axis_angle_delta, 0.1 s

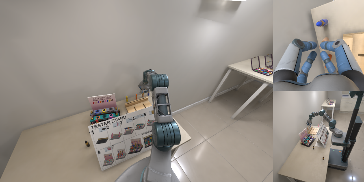R 737 -298 93, 38 -9 -92, -46 84 -28, 22, tips 0 -20 158, 20 0 158, 0 21 157, -21 0 157. Base. Camera 17 126 758, 70 -33 -63, -43 -90 0

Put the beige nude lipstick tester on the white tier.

position: 0.0 -0.1 -2.4; thumb: 0.0 0.0 0.0; index: 0.0 0.0 0.0; middle: 0.0 0.0 0.0; ring: 0.1 0.0 0.0
